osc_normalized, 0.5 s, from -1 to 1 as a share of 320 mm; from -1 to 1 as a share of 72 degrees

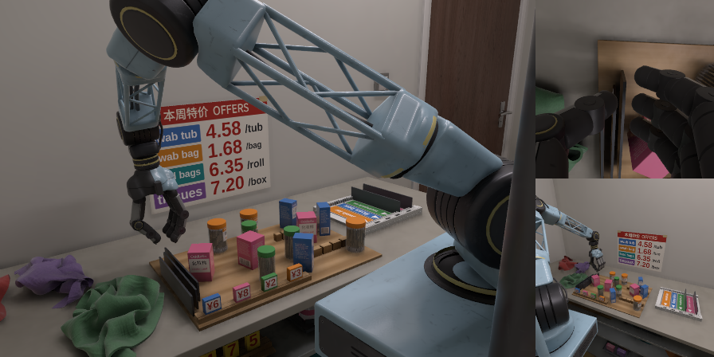R 745 209 102, -1 -9 -100, -9 -99 9, 14, tips 0 -20 176, 30 18 178, 0 18 178, -30 18 178. Camera -156 552 499, 76 -58 -28, -62 -79 -4

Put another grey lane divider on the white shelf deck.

[-0.001, -0.003, -0.113, 0.000, 0.000, 0.000, 0.82, 0.000, 0.000, 0.000, 0.000, 0.000, 0.000, 0.000, 0.000, 0.000, 0.000, 0.000, 0.000]
